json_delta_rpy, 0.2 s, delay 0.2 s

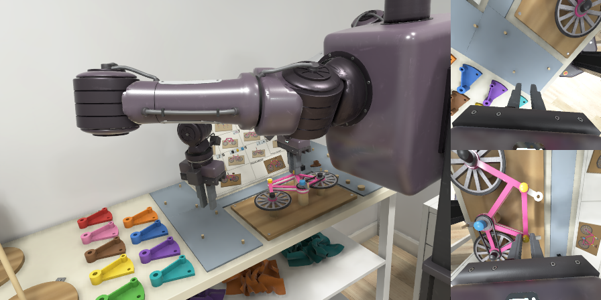R 442 -68 885, 0 0 -100, 100 -5 0, 16. L 390 281 930, 0 0 -100, -89 -45 0, 19. Base. Camera -305 587 1376, 81 -44 -37, -52 -84 -13

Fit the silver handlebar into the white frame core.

{"right": {"position": {"x": 0.4, "y": 0.2, "z": 4.5}, "grip": 0.26}}
